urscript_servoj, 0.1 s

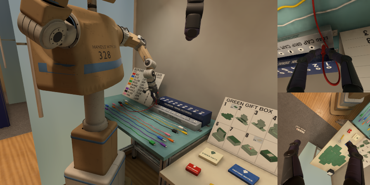R joints 151 5 147 70 58 76 115, 418 -397 1372, 0 0 -100, 0 100 0, 126, tips 0 -74 146, 0 74 147. L joints 53 85 -103 116 -33 -41 60, 236 516 916, 24 24 -94, -69 72 0, 6, tips 0 10 145, 0 -12 146. Torso joints 669. Base. Camera 413 -678 1352, -25 92 -29, 96 27 3
servoj([2.6339, 0.0916, 2.5603, 1.2241, 1.0054, 1.3288, 2.0075]) # right
rq_move(0) # right
set_thumb([0.000, -0.074, 0.146]) # right
set_index([0.000, 0.074, 0.147]) # right
servoj([0.9210, 1.4841, -1.8044, 2.0282, -0.5724, -0.7079, 1.0421]) # left
rq_move(244) # left
set_thumb([0.000, 0.010, 0.145]) # left
set_index([0.000, -0.012, 0.146]) # left
set_torso([0.669])
set_base([0.000, 0.000, 0.0000])

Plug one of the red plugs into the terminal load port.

servoj([2.6337, 0.0917, 2.5618, 1.2231, 1.0048, 1.3298, 2.0083]) # right
servoj([0.9056, 1.4707, -1.8132, 2.0097, -0.5421, -0.7074, 1.0290]) # left
rq_move(255) # left
set_thumb([0.000, -0.018, 0.127]) # left
set_index([0.000, 0.030, 0.116]) # left
